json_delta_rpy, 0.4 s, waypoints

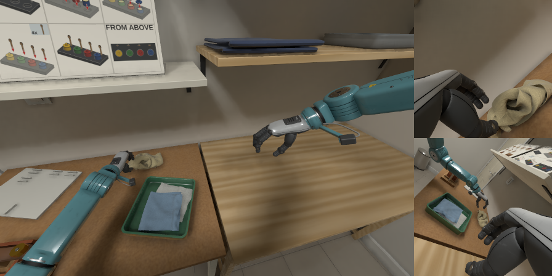R 447 -283 278, 8 19 -98, 37 91 20, 45, tips 15 17 124, 21 76 125, 4 76 125. L 672 246 87, 51 -2 -86, -86 3 -51, 34, tips 15 -23 124, 21 -71 125, 4 -72 126. Base. Head -12 38. Camera 161 -18 592, 77 -16 -62, -21 -98 0

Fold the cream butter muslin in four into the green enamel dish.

{"right": {"position": {"x": 0.1, "y": 0.1, "z": 0.0}, "grip": 0.47, "thumb": {"thumb_x": 0.2, "thumb_y": 0.1, "thumb_z": 0.0}, "index": {"index_x": 0.0, "index_y": 0.1, "index_z": 0.0}, "middle": {"middle_x": 0.0, "middle_y": 0.1, "middle_z": 0.0}}, "left": {"position": {"x": 13.0, "y": -1.6, "z": -4.1}, "rotation": {"roll": -2.5, "pitch": -3.2, "yaw": -2.8}, "grip": 0.38, "thumb": {"thumb_x": 0.1, "thumb_y": 2.0, "thumb_z": 0.0}, "index": {"index_x": 0.0, "index_y": -1.7, "index_z": 0.0}, "middle": {"middle_x": 0.0, "middle_y": -0.9, "middle_z": 0.0}}, "base": {"forward": 0.0, "left": 0.2, "turn_left": 0.0}, "head": {"pan": -0.2, "tilt": 0.0}}
